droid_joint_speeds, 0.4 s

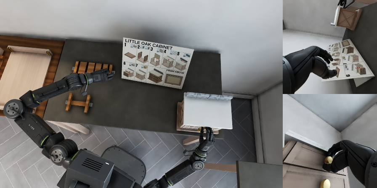R joints 3 6 29 105 124 -35 -78, 532 -339 1051, 91 41 0, 14 -31 94, 28, tips 13 19 105, 20 59 105, 5 59 105, -8 34 56, -18 33 50. L joints 119 86 -112 124 85 -25 -30, 519 269 1121, 71 0 -71, -36 86 -35, 28, tips 13 -19 104, 20 -59 105, 5 -60 106, -8 -34 55, -18 -33 50. Torso joints 721. Base. Camera 212 -110 2087, 29 16 -94, 50 -87 1

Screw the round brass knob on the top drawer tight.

[0.01, -0.01, 0.01, -0.02, 0.01, -0.02, -0.01, 0.79, 0.000, 0.015, 0.000, 0.000, -0.015, 0.000, -0.001, -0.012, 0.001, 0.000, 0.000, 0.000, 0.000, 0.000, 0.000, 0.00, 0.00, 0.00, 0.00, 0.00, 0.00, 0.00, 0.65, 0.000, 0.000, 0.000, 0.000, 0.000, 0.000, 0.000, 0.000, 0.000, 0.000, 0.000, 0.000, 0.000, 0.000, 0.000, 0.000, 0.000, 0.000, 0.000]
